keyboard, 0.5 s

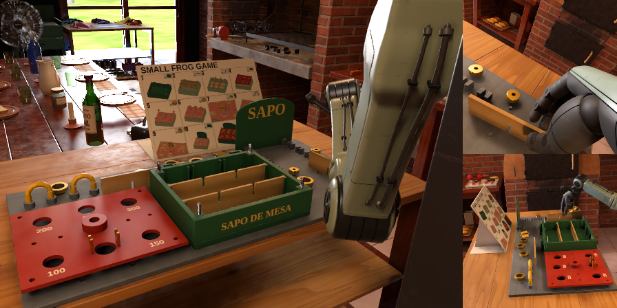R 316 454 1023, -14 97 18, 81 1 58, 13, tips 20 40 148, 30 73 150, 8 71 150, -13 49 80. Base. Camera 522, 1 39 92, 100 -3 0

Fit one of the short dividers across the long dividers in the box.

> f9 x13 thumb 0 4 0 index 0 -7 0 middle 0 -6 0
